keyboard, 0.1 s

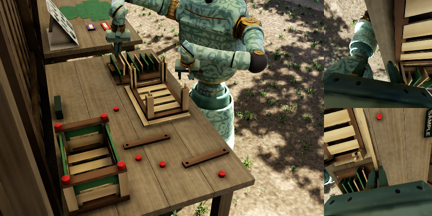R -218 673 1381, -9 100 -3, -94 -10 -34, 7. L 121 764 1317, 4 89 46, -100 0 9, 54. Base. Camera 869, 0 59 81, 100 0 0

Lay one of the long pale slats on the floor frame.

R> d11 r6 s21 j1 x7
